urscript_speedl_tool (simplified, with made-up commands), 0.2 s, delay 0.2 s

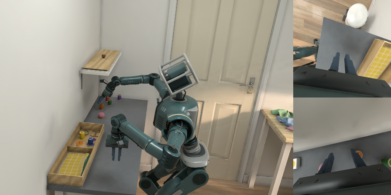R -291 874 2094, -57 82 3, 5 0 100, 53. L -83 838 1268, 0 100 -1, -100 0 -3, 17. Base. Camera 1752, 3 36 93, 100 -9 0

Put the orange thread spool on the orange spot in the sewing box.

right: speedl(in_tool([-0.024, 0.079, 0.024, 0.00, 0.00, 0.00]), a=5)
right: rq_move(132)
left: speedl(in_tool([0.000, 0.000, 0.000, 0.00, 0.00, 0.00]), a=5)
left: rq_move(216)
set_base([0.000, 0.000, 0.00])
